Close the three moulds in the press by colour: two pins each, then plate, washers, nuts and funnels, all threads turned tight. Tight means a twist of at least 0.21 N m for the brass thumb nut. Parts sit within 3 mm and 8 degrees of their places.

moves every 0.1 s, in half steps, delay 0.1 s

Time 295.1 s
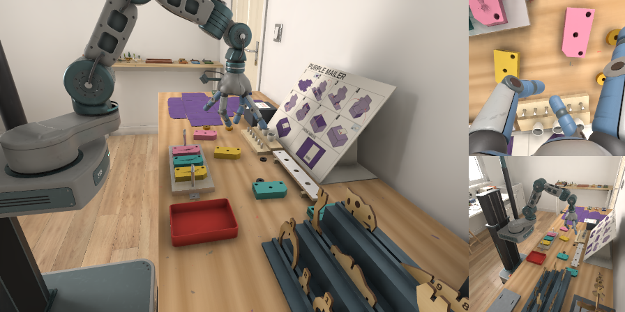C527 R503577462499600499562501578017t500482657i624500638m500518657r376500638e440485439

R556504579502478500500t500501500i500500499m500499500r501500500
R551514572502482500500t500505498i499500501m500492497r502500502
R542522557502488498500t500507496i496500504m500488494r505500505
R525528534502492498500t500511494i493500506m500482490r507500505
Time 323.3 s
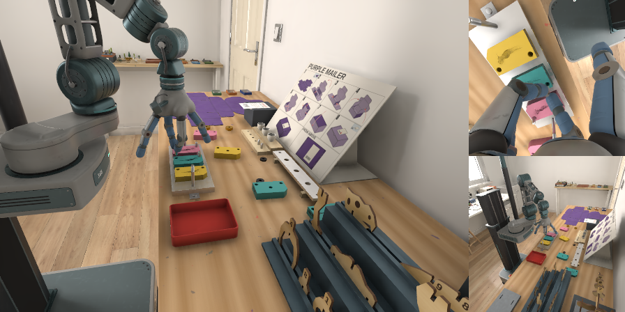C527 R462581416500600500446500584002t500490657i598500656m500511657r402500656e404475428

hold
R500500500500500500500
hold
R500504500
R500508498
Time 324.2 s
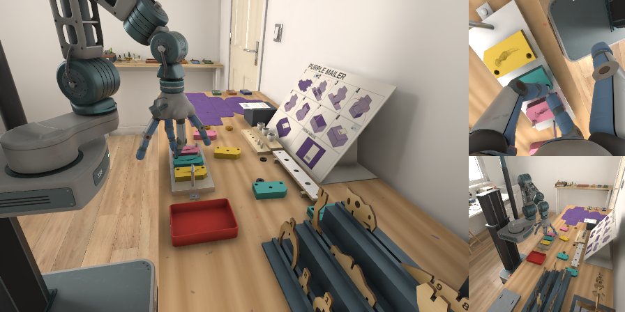C527 R462583416500600500447500585002t500490657i598500656m500511657r402500656e405475428

R500510500
R500510500
R500510500
R500510500
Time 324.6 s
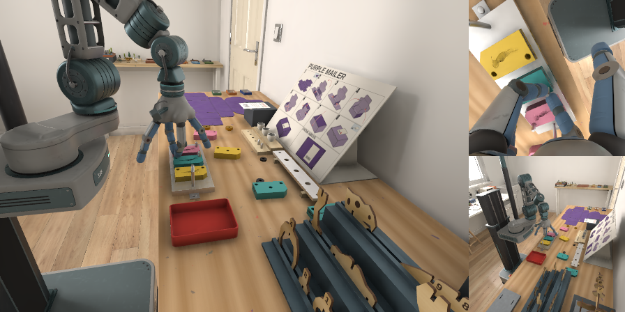C527 R462586416500600500447500585002t500490657i598500656m500511657r402500656e407475427

hold
hold
hold
Rt500507496m500489494
R500498500t500502499m500496498
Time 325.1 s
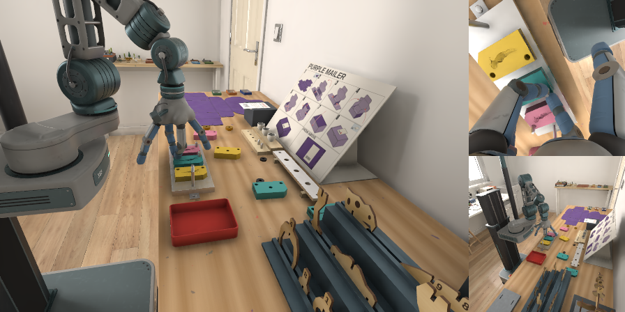C527 R462586416500600500447500585002t500490657i598500656m500511657r402500656e408475427

R500496500t500499500m500501500
R500492500t500497500m500503500
R502476500t500496500m500503500
R509458504
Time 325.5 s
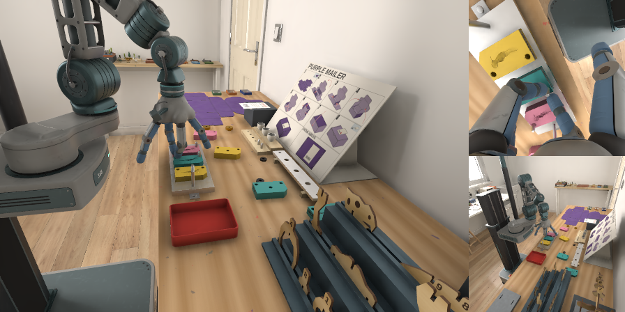C527 R462585416500600500447500585007t500487657i598500656m500514658r402500656e407475427

R539456523500494500500i506500497r494500497
R572466543500488500500i515500491m500501500r485500491e541502502
R595480557500482500500t500499500i518500488m500501500r482500488
R600492562502480500500i518500488r482500488
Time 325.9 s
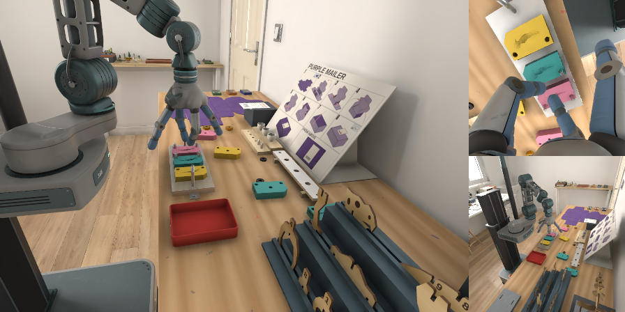C527 R472577422500600500442500581011t500485657i606500652m500515658r394500652e408475428

R606498563502480500500i513500490r487500490
R608500563502478500500i509500493r491500493
R606500563502478498500i505500495
R606500563502478498500r497500497
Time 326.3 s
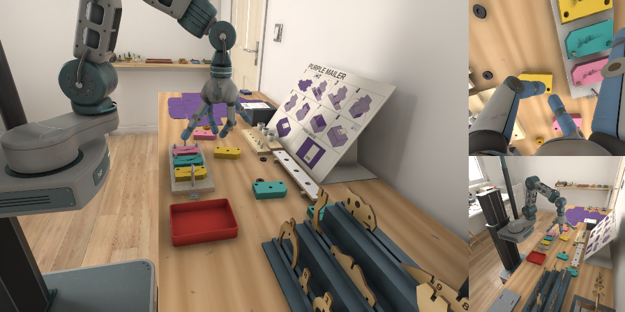C527 R494576436499600500430500571013t500484657i622500640m500516658r378500640e428479429

R606500563502478498500
R604502561502480498500
R594510555502484498500
R580520544502486498500
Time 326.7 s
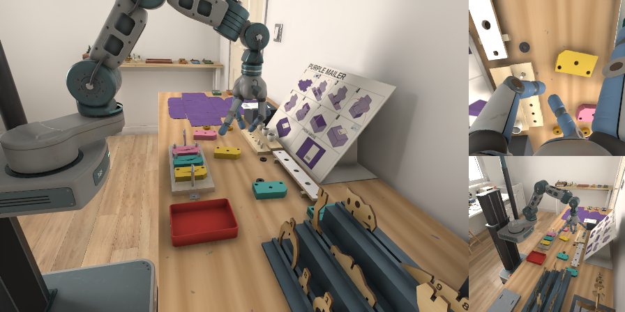C527 R516576449499600500420500560013t500484657i623500639m500516658r376500638e447487433

R550530527e546542516
R525536512502496498500e524528510
R507534503
R504530497
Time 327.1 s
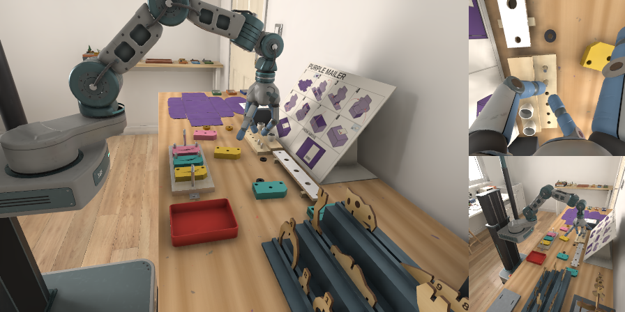C527 R524583455500600500417500556013t500484657i624500639m500516658r376500638e458495436

R500526498
R498524500
R500518500
R502512500
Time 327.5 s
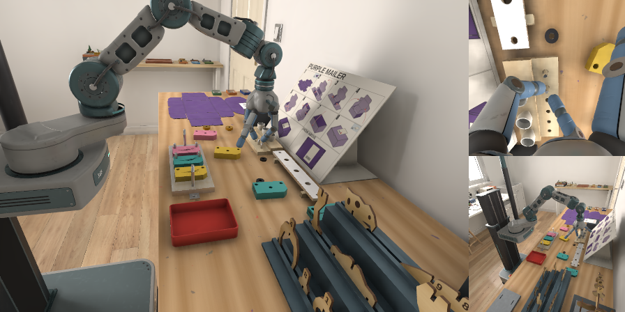C527 R525588454500600500417500556013t500484657i624500639m500516658r376500638e460496436

R500506500
hold
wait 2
Rt500504500m500495500
hold
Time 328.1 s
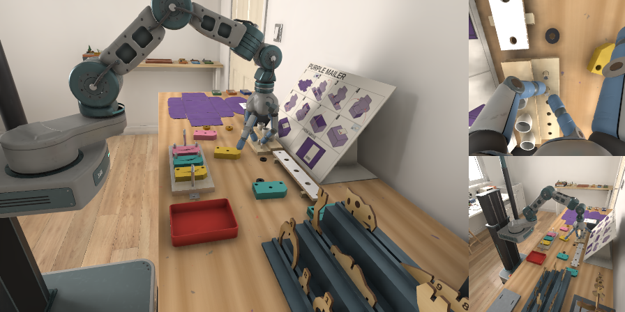C527 R525589454500600500417500556013t500484657i624500639m500516658r376500638e460497437

Rt500505500m500495500
Rt500505500m500494500
Rt500502499m500496498
Rt500505497i498500501m500490494r502500502
R500502498t500508494i495500505m500485490r506500505
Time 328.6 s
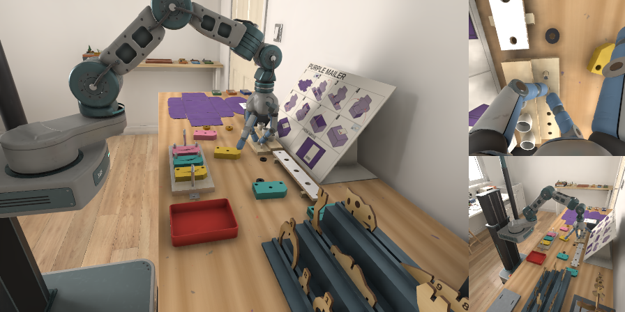C527 R525589454500600500417500556004t500488658i624500639m500512659r376500638e460497436

Rt500509494i493500506m500485490r507500506
Rt500510495i493500505m500485492r507500506
Ri493500505r507500505
R498486498i493500505r507500505
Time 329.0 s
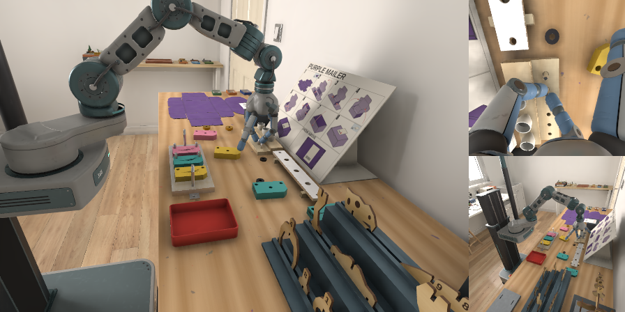C527 R525589454500600500417500556002t500489657i616500645m500510657r383500644e460497436

R497464496500502500500i493500505r507500505
R481450477500510500500i493500505r507500505
R455448448500520500500i493500505r507500505
R431458420500528500500i493500504r506500504
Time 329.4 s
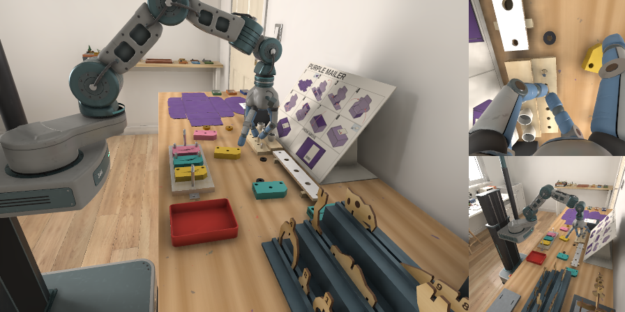C527 R522582451501600500420500560002t500489657i609500650m500510657r391500650e454491433

R419472406500534502500
R415484400498538502500r501500500
R413486399498540502500i496500502
R411488399498540502500i495500502
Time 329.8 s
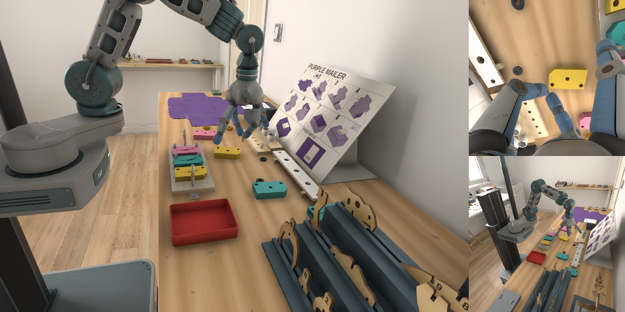C527 R508577434501600501435500576002t500489657i603500653m500510657r395500653e441483428

R413488399498538502500r503500502
R418496404498534502500r505500503
R426506414500528502500
R445520437500520502500r501500500
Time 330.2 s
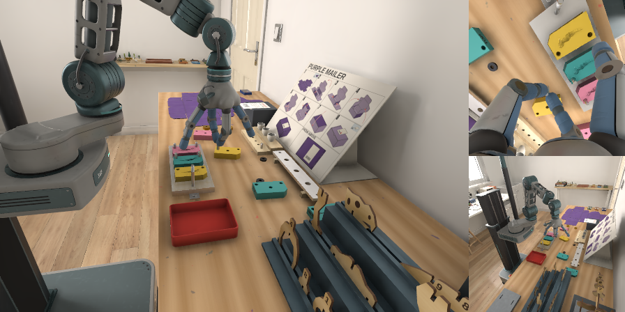C527 R490575413501600500457500590002t500489657i598500655m500510657r397500654e426477423

R471534465498512502500
R489532486r500500499
Rr503500501
hold
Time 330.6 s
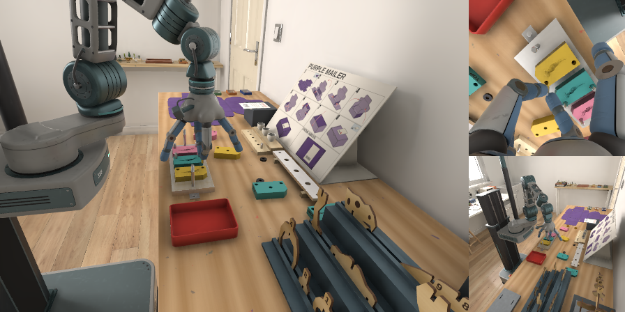C527 R482580404500600500467500594002t500489657i598500655m500510657r399500654e424476421

R500500500
hold
R500502500
R502506502
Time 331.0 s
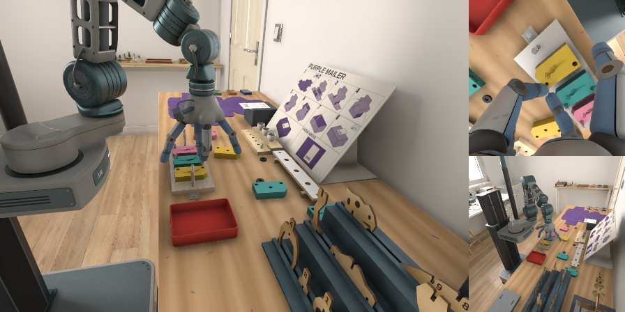C527 R482581404500600500467500594002t500489657i598500655m500510657r401500655e424477421

R502508502
R502508500
R500508500
R500510500
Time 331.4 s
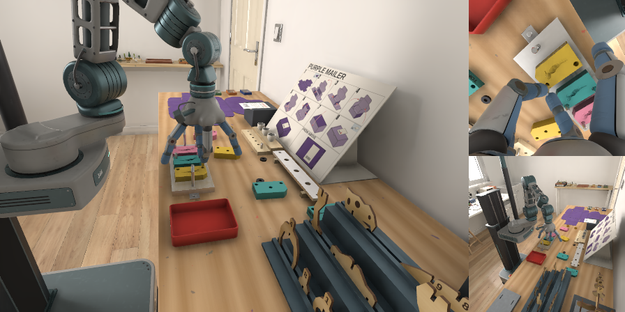C527 R482582404500600500467500594002t500489657i598500655m500510657r402500655e425477421

R500510500
R500508500
R502508500
R502508500
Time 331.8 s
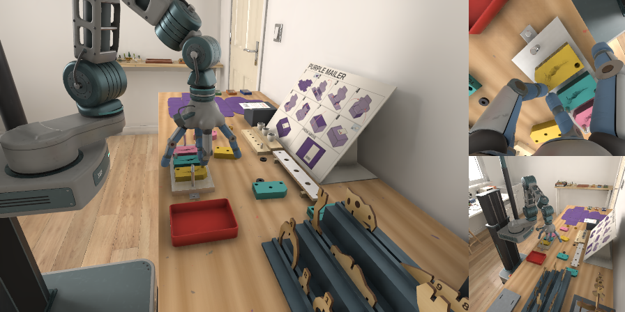C527 R482584404500600500467500594002t500489657i598500655m500510657r402500655e426477420

R500508500e501506504
R500510500
hold
hold
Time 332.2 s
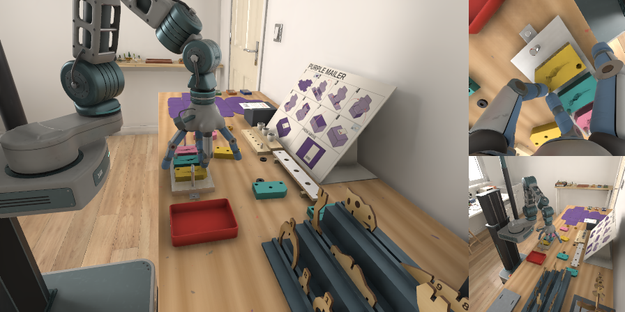C527 R482586405500600500467500594002t500489657i598500655m500510657r402500655e427478421

hold
hold
Rt500505498m500492496
R500500500t500501500m500501500
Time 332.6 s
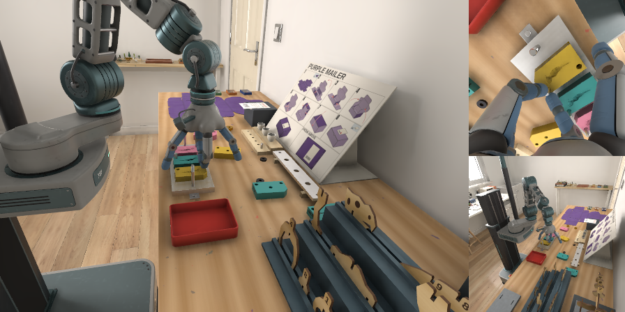C527 R483586404500600500467500594002t500489657i598500655m500510657r402500655e427478421

R500498500t500498500m500502500
R500494500t500496500m500504500
R500476502
R508458509500496500500
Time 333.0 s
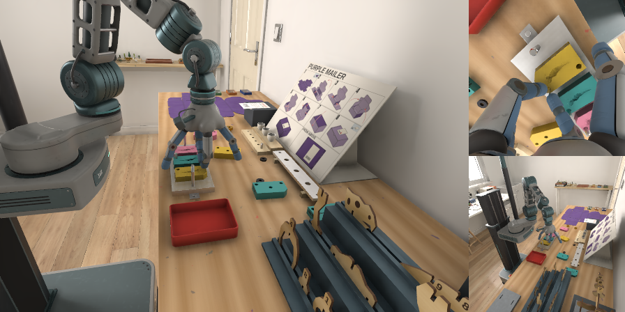C527 R482585404500600500467500594007t500487657i598500655m500513658r402500655e427478421

R533456532500486500500i512500493m500502500r488500493
R562466557500478500500i515500491r482500489
R582482576500470500500i519500488r482500489
R587492583500464500500i515500490r485500489
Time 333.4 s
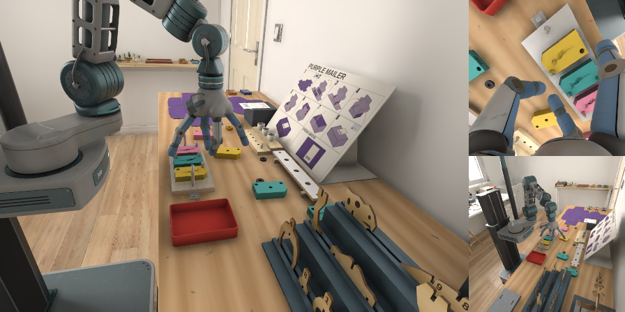C527 R489577411500600500458500591012t500484657i605500651m500515658r394500651e427478423

R588498587502460500500i509500494r490500492
R590500586502458500500i506500495r493500494
R590500584502460498500i505500496
R588504585502462498500
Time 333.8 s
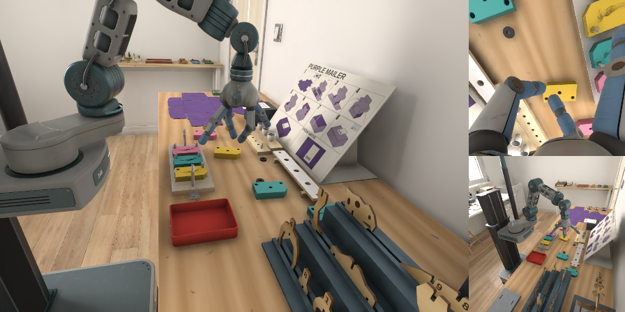C527 R508576429499600500435500576012t500484657i620500642m500516658r379500640e442483426

R580512576502468498500i503500497r498500499e569548529
R567520562502476498500
R543530541502484498500
R520536517
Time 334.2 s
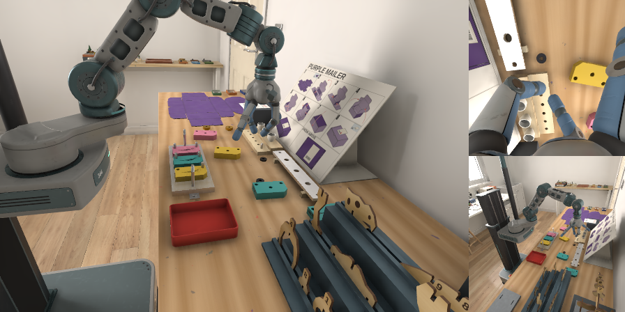C527 R525579446500600500418500557012t500484657i623500638m500516658r376500638e459494433

R507534503502498498500
R500530500i500500501
R500526500500500500500
R500524498
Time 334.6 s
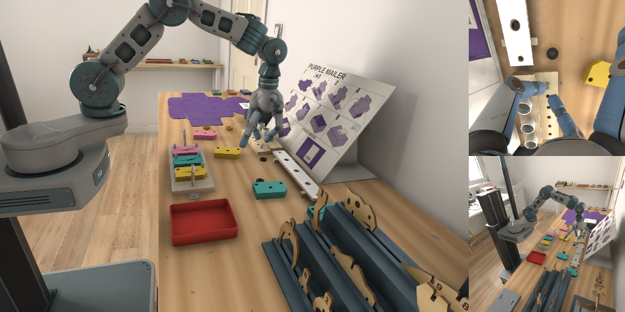C527 R527585447500600500417500556012t500484657i624500638m500516658r376500638e460495433

R502518498
R500512498
R500506500i500500499
hold
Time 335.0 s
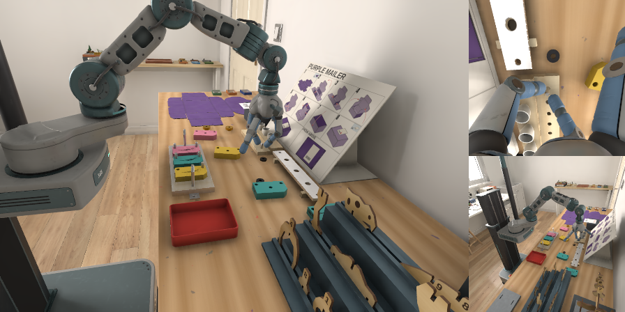C527 R527589447500600500417500556012t500484657i624500639m500516658r376500638e462497433

R500500500
hold
Rt500505500m500495500
hold
Rt500505500m500494500
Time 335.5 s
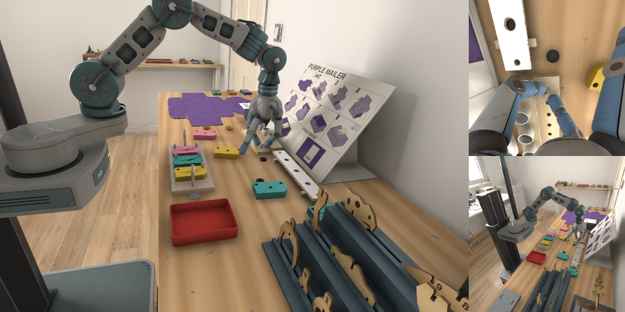C527 R527590447500600500417500556009t500486658i624500638m500514658r376500638e462497433

Rt500503500
Rt500504498m500494496r501500501
Rt500507495i496500503m500488492r504500504
Rt500510494i493500506m500484490r507500506
Rr507500506
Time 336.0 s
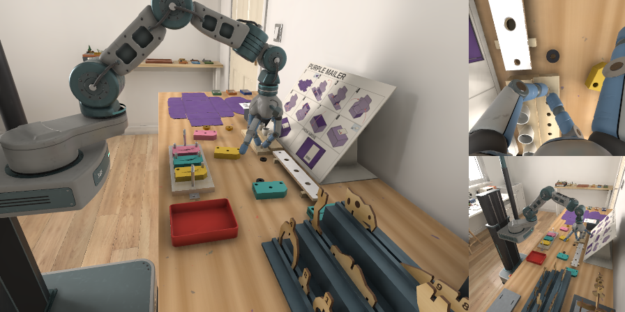C527 R527590447500600500417500556004t500489657i623500639m500512658r377500639e462497433

R500496500i493500505r507500506
R498476498i493500505r507500505
R491454494500504500500i493500505r507500505
R464444472500514500500i493500505r507500505
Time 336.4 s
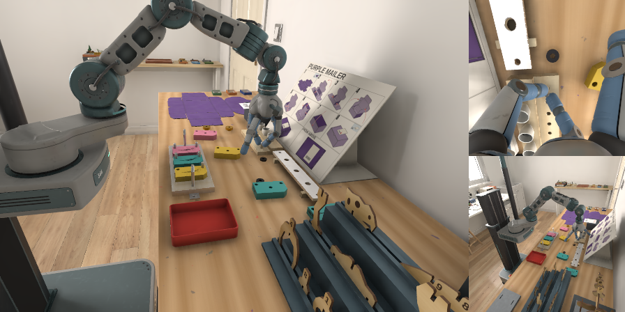C527 R527588447500600500417500556003t500489657i615500646m500511657r385500646e461496433

R435448449500522500500i493500505r507500505
R413462431500528500500i493500504r507500504
R402478425500532500500i493500504r504500502
R397488422500536502500
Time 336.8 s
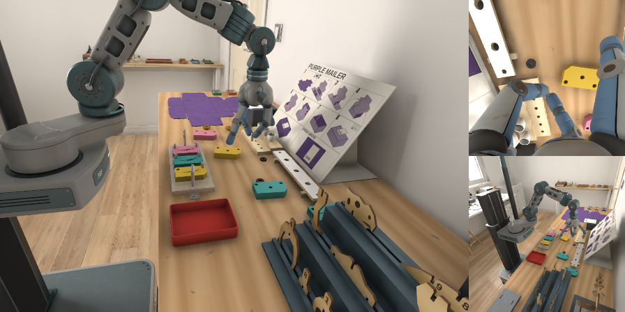C527 R515578438501600500426500567003t500490657i607500651m500511657r393500651e448486429

R395492421498538502500i494500503r503500502
R396494418498540502500i495500503r505500503
R397494420498538502500
R395494421498536502500i497500501r501500501
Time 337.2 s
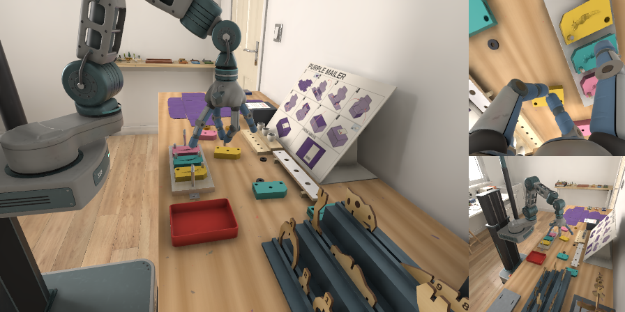C527 R494575421501600500447500584003t500490657i600500655m500511657r397500653e428478425

R397496422500534502500
R409506428500530502500
R423518440498522502500r496500497
R452530462498514502500r494500496
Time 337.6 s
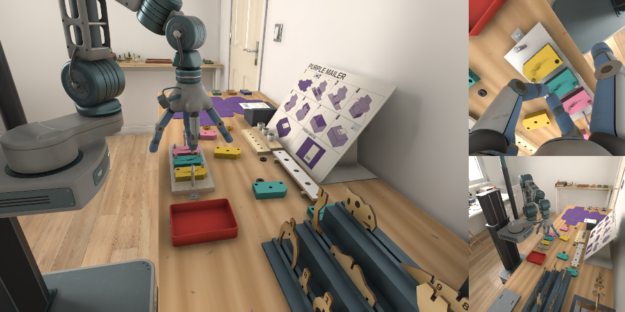C527 R471576404501600501470500596003t500490657i597500656m500511657r398500654e410475425

R478534482498508502500
R495524493r501500500
R500510498
hold
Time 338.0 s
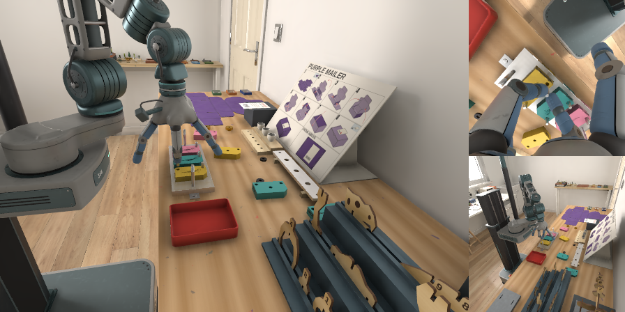C527 R466581400501600500475500597003t500490657i597500656m500511657r393500651e412475425

Rr505500503
hold
R500504500r505500502
R500508500r502500501
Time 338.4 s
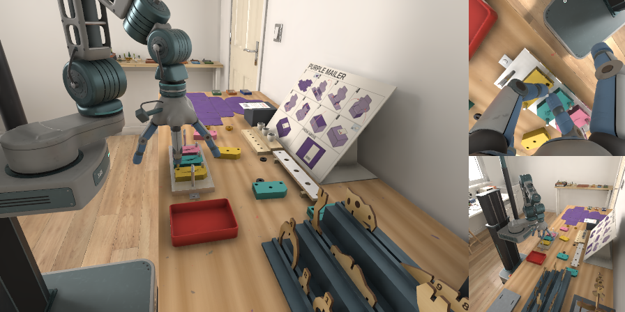C527 R466581400500600500475500597003t500490657i597500656m500511657r398500654e412475424

R500510500
R500510500r502500501
R500510500
R500510500
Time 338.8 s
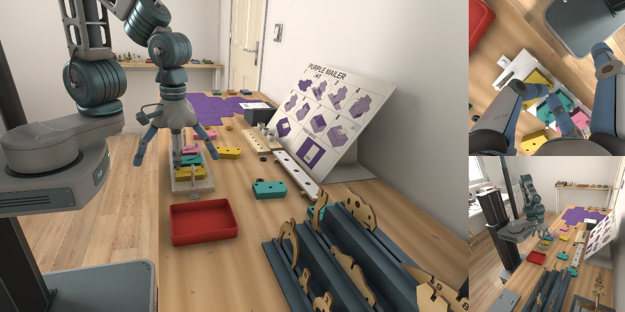C527 R466583400500600500475500597003t500490657i597500656m500511657r401500655e413475424

R500510500
R500510500
R500510500
R500510500
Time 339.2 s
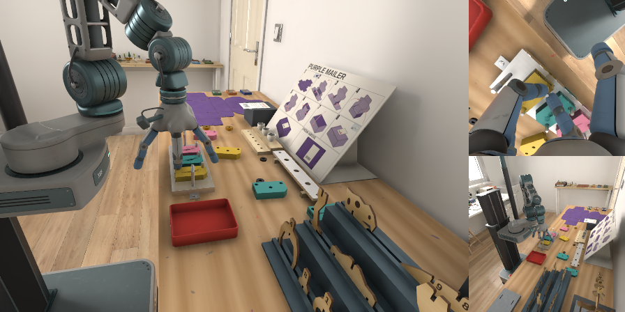C527 R466585400500600500475500597003t500490657i597500656m500511657r402500656e414475423

hold
R500502500
hold
hold
R500500500t500507496m500489494
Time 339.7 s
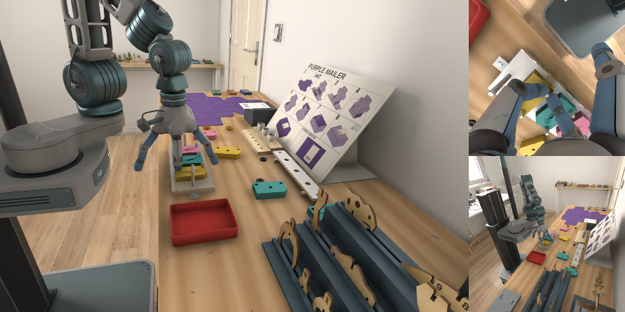C527 R466586400500600500475500597003t500490657i597500656m500511657r403500656e415475423

Rt500502499m500496498
R500498500t500499500m500501500
R500492500t500497500m500503500
R502472500t500495500m500505500
R509450496t500482500i512500493m500517500r487500493
R541438490500502500500t500475500i515500492m500526500r482500489
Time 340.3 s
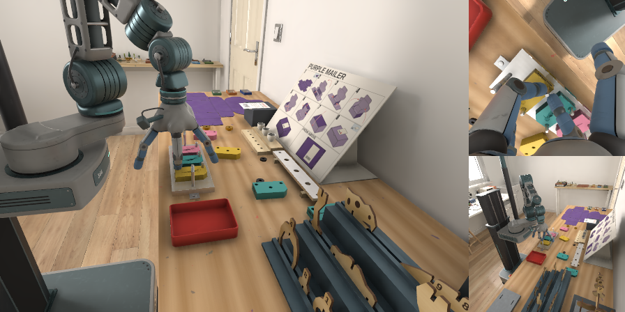C527 R466584400500600500475500597009t500486657i597500656m500514657r403500656e414475424

R578438483t500478500i520500488m500522500r481500488
R610458477500504502500i516500489r484500488
R627480473i512500491r489500491e605516461
R635494472502504500500i508500493r493500494e616526459
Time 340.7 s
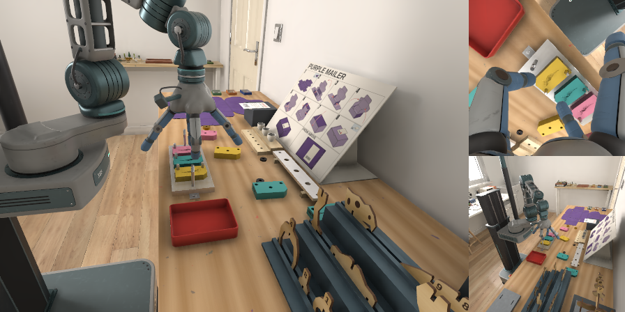C527 R480572397500600499477501597057t500462657i616500645m500537658r384500645e420475421

R635502472502506498500
R637512469500506498500r498500498
R633524472500504498500
R610542479502504498500
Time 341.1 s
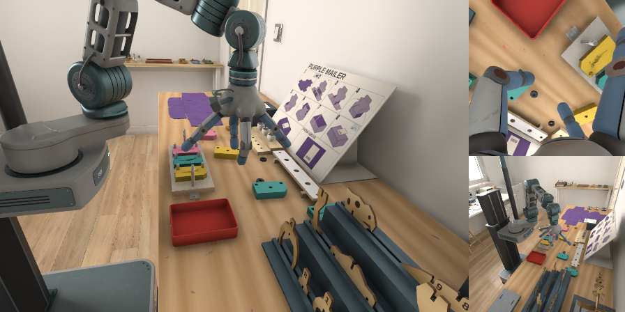C527 R508572391499600500481500598059t500461657i623500639m500539657r377500639e445482412

R580558482
R545562489
R520552496
R504530499
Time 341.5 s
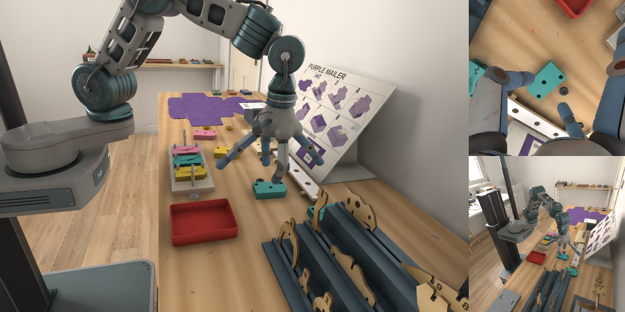C527 R526582388499600500482499598060t500461657i624500638m500539657r376500638e462491405

hold
hold
hold
R500508502
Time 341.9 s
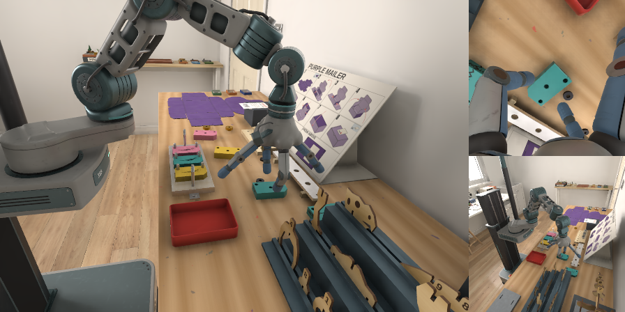C527 R527586388500600500482500598060t500461657i624500638m500539657r376500638e463492405

R500518502
R500526500
R500526500
R498522500498502500500
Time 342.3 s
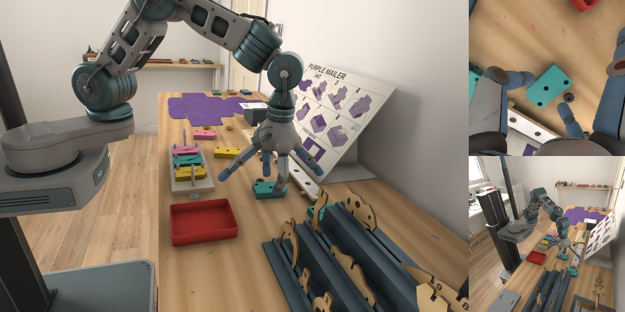C527 R527589388500600500482500598060t500461657i624500638m500539657r376500638e464493405

R500516500
R500508500500500500500
hold
hold
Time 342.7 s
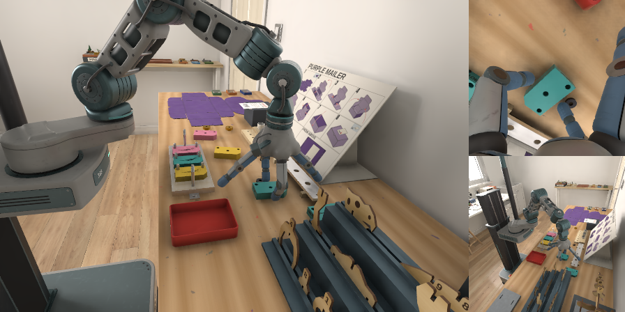C527 R527593388500600500483500599060t500461657i624500638m500539657r376500638e465494405

hold
Rt500510500i502500497m500491500r498500498
Rt500511500
Rm500491500r498500498
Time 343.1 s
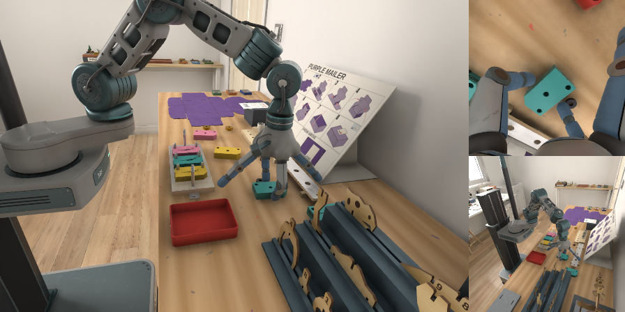C527 R527593388500600500483500599052t500465657i624500637m500536658r376500637e465494405

Rt500505500i502500498m500495500
Rt500506500m500491499
Rt500508500m500490499
Rt500510499m500489498
Rt500511497m500486496
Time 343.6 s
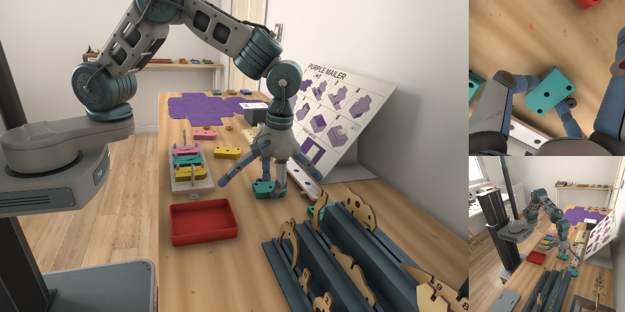C527 R527592388500600500483500599044t500470659i624500638m500533659r374500636e465494405

Rt500511495m500484495
Rt500510493
hold
hold
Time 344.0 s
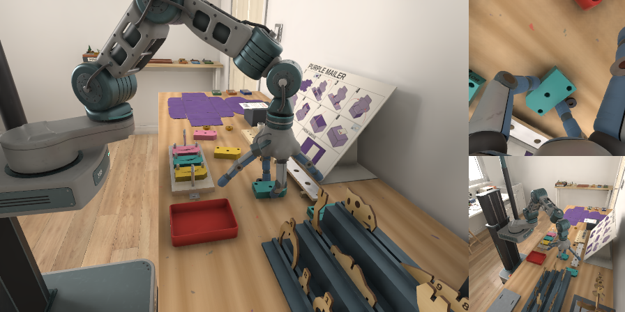C527 R527592388500600500483500599042t500472658i624500638m500533660r374500636e465494405

R500478500
R494452503
R472434514
R442432528500498500500e431462534
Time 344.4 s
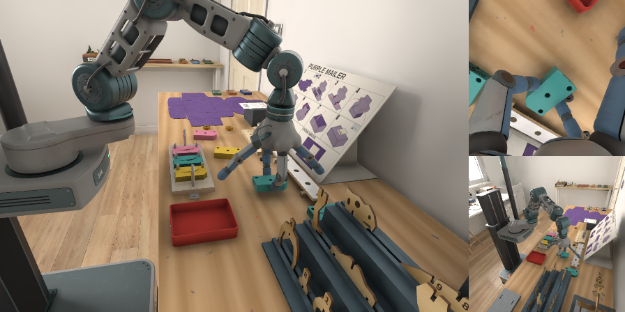C527 R526586388500600500483500599043t500472656i624500638m500534660r374500636e463492405

R413446543500496500500
R390466554500494500500
R380478556
R379482558498496502500
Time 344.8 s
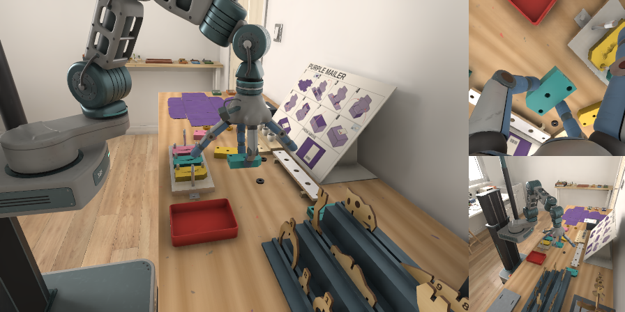C527 R503576399501600500480500598043t500472656i624500638m500534660r374500636e439481416

R379484558498494502500
R381488558500494502500
R392498552500496502500
R409510544
